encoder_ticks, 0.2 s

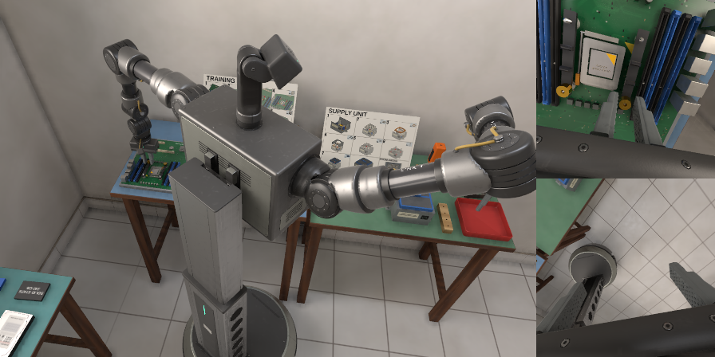R joints -15 130 15 114 -69 33 131, 400 -490 1321, 0 0 -100, 0 -100 0, 110. L joints -11 95 -77 98 -2 -3 126, 85 654 897, 0 0 -100, -57 82 0, 21. Torso joints 931. Base. Camera -523 -547 2129, 53 44 -73, 67 -74 4
1879,3525,2215,3344,1268,2424,3536,110,1922,3126,1173,3159,2024,2012,3481,21,931,0,0,2048

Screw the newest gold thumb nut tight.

1879,3525,2215,3344,1268,2424,3536,110,1934,3125,1165,3158,2020,2014,3781,21,931,0,0,2048
